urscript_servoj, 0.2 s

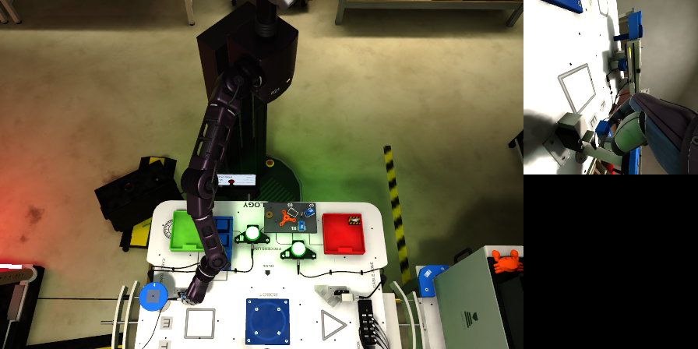R joints 58 64 -122 53 -143 44 -100, 330 -662 93, -46 -45 -77, 70 -71 0, 8, tips 13 24 104, 13 52 105, 5 38 53, -8 35 48, -18 35 43. Torso joints 880. Base. Camera 691 -686 1523, -31 33 -89, 72 70 0
servoj([1.0142, 1.1101, -2.1295, 0.9233, -2.4889, 0.7666, -1.7528])
rq_move(229)
set_thumb([0.013, 0.024, 0.104])
set_index([0.013, 0.052, 0.105])
set_middle([0.005, 0.038, 0.053])
set_ring([-0.008, 0.035, 0.048])
set_little([-0.018, 0.035, 0.043])
set_torso([0.880])
set_base([0.000, 0.000, 0.0000])

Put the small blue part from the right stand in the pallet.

servoj([1.0398, 1.1419, -2.1297, 0.9805, -2.5075, 0.7968, -1.7485])
rq_move(255)
set_thumb([0.014, 0.035, 0.101])
set_index([0.015, 0.041, 0.102])
set_base([0.000, 0.000, 0.0001])
